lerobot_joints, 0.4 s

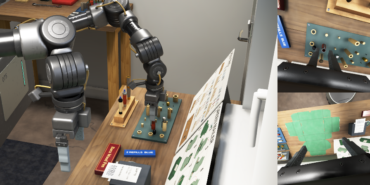R joints -20 146 30 92 -84 51 121, 457 -425 383, 0 0 -100, 0 100 0, 110. L joints 109 23 -122 89 -66 17 147, 579 229 73, 0 0 -100, 13 99 0, 28. Torso joints 672. Base. Camera 726 -1231 1022, -12 86 -50, 99 14 1
{"right_j1.pos": -20.4, "right_j2.pos": 146.4, "right_j3.pos": 30.0, "right_j4.pos": 91.9, "right_j5.pos": -83.7, "right_j6.pos": 50.9, "right_j7.pos": 120.8, "right_grip.pos": 100, "left_j1.pos": 108.6, "left_j2.pos": 23.4, "left_j3.pos": -122.0, "left_j4.pos": 88.9, "left_j5.pos": -65.7, "left_j6.pos": 17.4, "left_j7.pos": 146.9, "left_grip.pos": 25, "t1.pos": 672.3, "forward.pos": 0.0, "left.pos": 0.0, "turn_left.pos": 0.0}

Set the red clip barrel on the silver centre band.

{"right_j1.pos": -20.4, "right_j2.pos": 146.4, "right_j3.pos": 30.0, "right_j4.pos": 91.8, "right_j5.pos": -83.8, "right_j6.pos": 51.0, "right_j7.pos": 120.7, "right_grip.pos": 100, "left_j1.pos": 104.6, "left_j2.pos": 23.3, "left_j3.pos": -121.5, "left_j4.pos": 87.8, "left_j5.pos": -64.6, "left_j6.pos": 14.3, "left_j7.pos": 146.6, "left_grip.pos": 25, "t1.pos": 671.7, "forward.pos": -0.1, "left.pos": 0.0, "turn_left.pos": 0.0}
